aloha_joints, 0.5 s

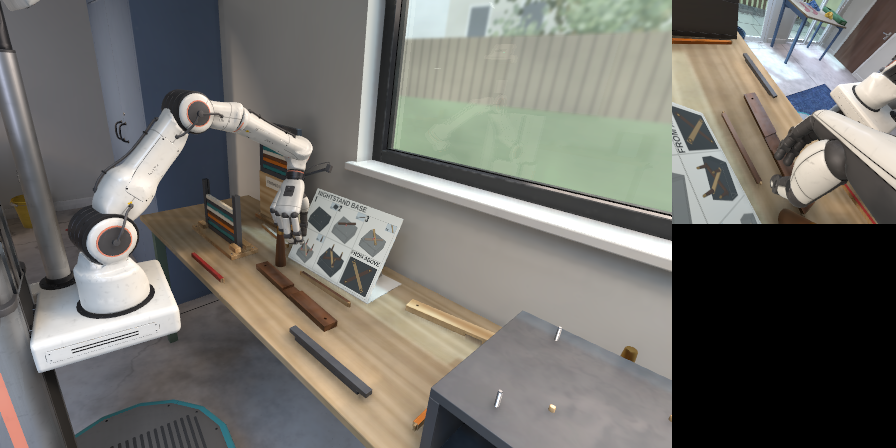R joints -17 36 80 -47 104 132, 628 93 928, 23 4 -97, -76 -61 -20, 26, tips 21 43 176, 33 90 178, 9 90 178, -14 57 94, -30 55 84. Torso joints 499. Base. Camera 71 -948 1461, 52 77 -38, 84 -54 5
[-0.293, 0.623, 1.403, -0.813, 1.814, 2.301, 0.19, 0.021, 0.043, 0.176, 0.033, 0.090, 0.178, 0.009, 0.090, 0.178, -0.014, 0.057, 0.094, -0.030, 0.055, 0.084, 0.499, 0.000, 0.000, 0.000]

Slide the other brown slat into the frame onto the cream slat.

[-0.138, 0.860, 1.111, -0.849, 2.127, 2.248, 0.19, 0.021, 0.043, 0.176, 0.033, 0.090, 0.178, 0.009, 0.090, 0.178, -0.014, 0.057, 0.094, -0.030, 0.055, 0.085, 0.499, 0.000, 0.000, 0.000]
